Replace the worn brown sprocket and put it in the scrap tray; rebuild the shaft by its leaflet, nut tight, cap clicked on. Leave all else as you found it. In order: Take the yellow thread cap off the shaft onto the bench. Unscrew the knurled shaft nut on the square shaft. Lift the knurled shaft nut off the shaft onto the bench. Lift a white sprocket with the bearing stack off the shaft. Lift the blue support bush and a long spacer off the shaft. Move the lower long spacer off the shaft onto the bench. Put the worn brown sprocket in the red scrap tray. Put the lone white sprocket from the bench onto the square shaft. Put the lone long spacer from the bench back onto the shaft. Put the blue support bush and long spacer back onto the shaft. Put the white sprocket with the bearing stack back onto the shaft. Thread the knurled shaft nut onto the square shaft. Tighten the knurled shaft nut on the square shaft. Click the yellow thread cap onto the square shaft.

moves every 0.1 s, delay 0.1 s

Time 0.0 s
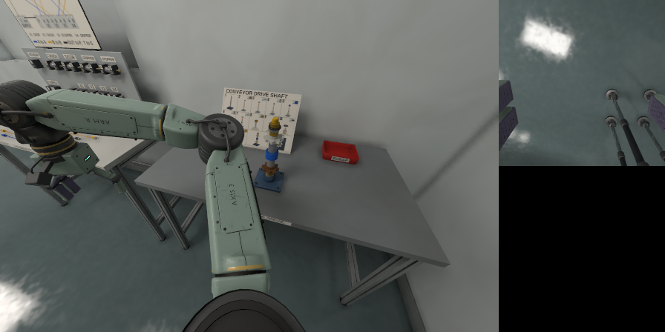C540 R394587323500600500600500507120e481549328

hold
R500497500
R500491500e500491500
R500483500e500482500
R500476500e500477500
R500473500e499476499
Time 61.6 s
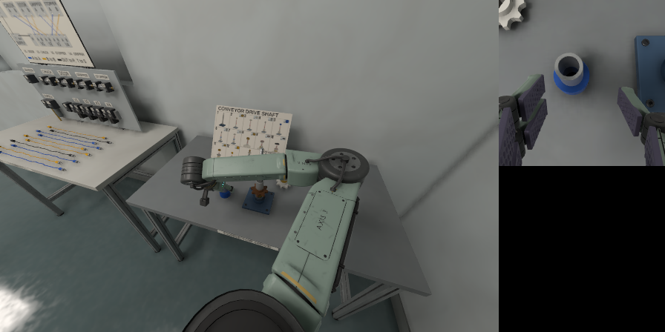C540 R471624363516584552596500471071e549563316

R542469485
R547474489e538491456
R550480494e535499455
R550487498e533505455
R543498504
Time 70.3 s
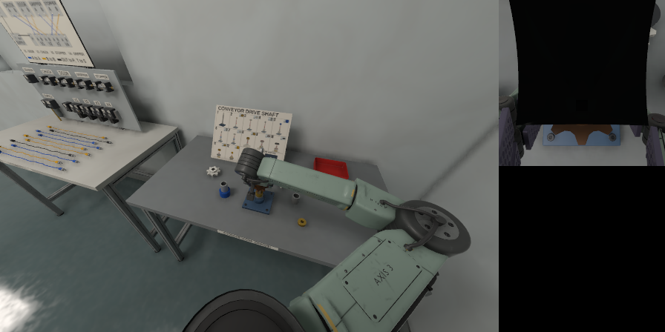C540 R508619365516584552595500470073e576572287

R500453500e497477500
R500453500
R500453500
R500453500
R500453500
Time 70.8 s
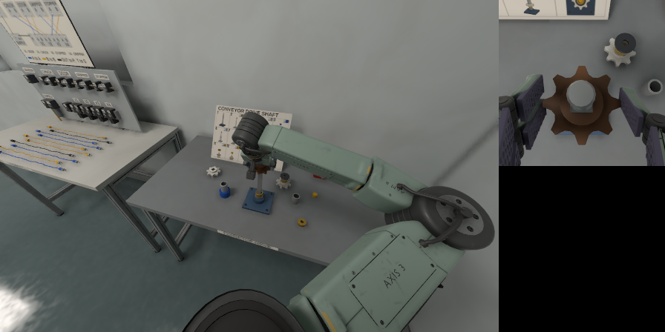C540 R509595365516584552595500470073e574560286

R500454500
R500456500e492481502
R501460501
R508470505
R518482509
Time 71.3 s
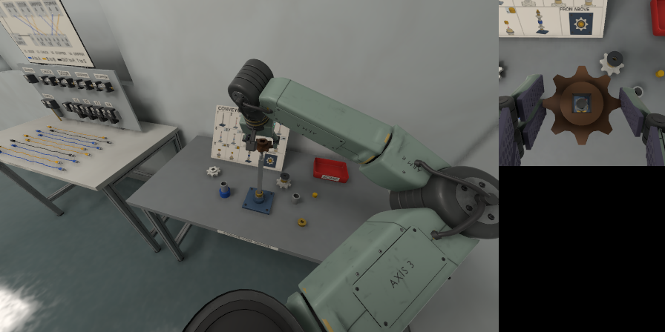C540 R509570365516584552595500470073e570549287

R532494516500501500500
R543503521500502500500
R547511523500502500500
R549517524501502500500
R547520524501502500500
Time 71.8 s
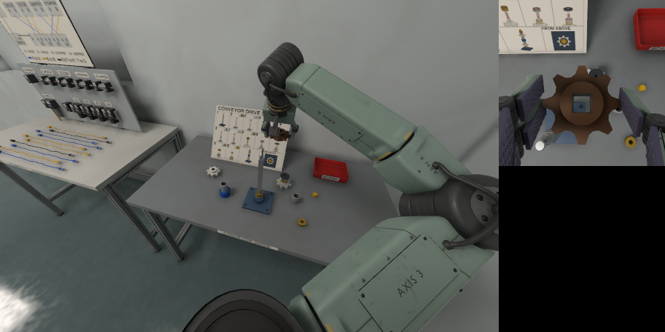C540 R526568374517584551595500468073e573552283

R546522523501503499500e508520496
R546524522500503499500
R544526522500502500500
R545528522501503500500
R545529522501503500500
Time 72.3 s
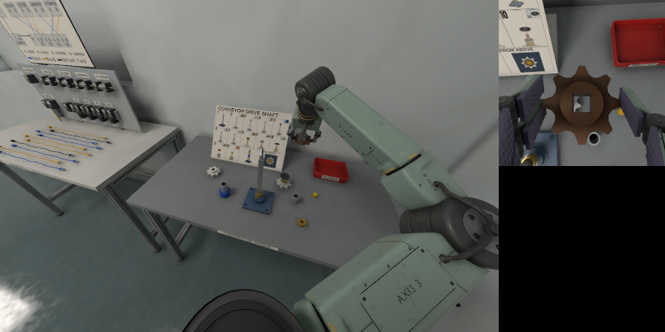C540 R551580387519584550593500464073e577562281

R543530521501503499500
R543531521501503499500
R542532521501503499500e499519507
R541533520500502500500e498520508
R539534520500502500500e496518511
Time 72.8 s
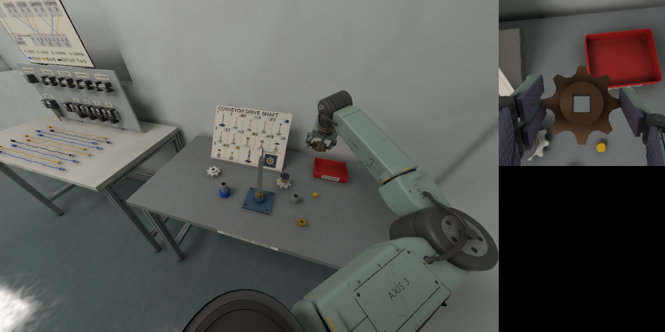C540 R575596398522584549591500459073e578570283

R538535520501502499500e495516512
R538537520501502499500e494519513
R536535519501502499500
R533536517501502500500
R528533515501502500500
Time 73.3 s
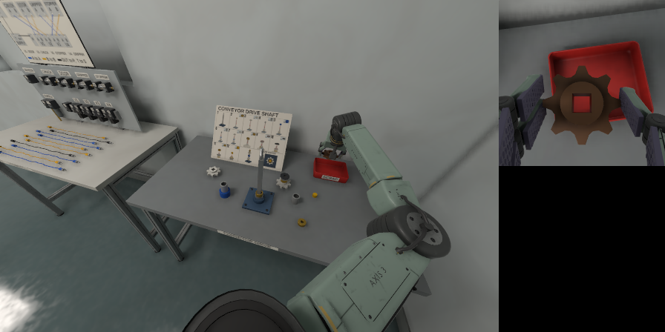C540 R595616408524584548590500456073e574580290

R520529511
R512522507501501499500
R505512503
R501503502
hold
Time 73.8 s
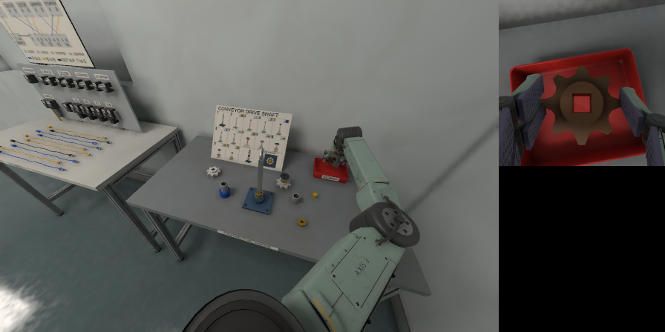C540 R605629413525584549589500454073e571585295

hold
hold
hold
R497500495
R495501491
R494503489
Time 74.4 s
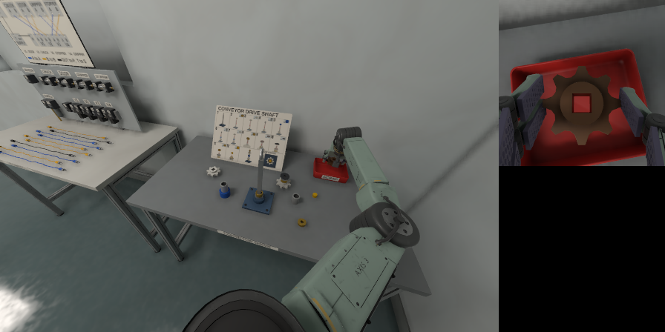C540 R605629413525584549589500454073e571585294

R494505489
R496513493
R499520498
R500522500
R500519500
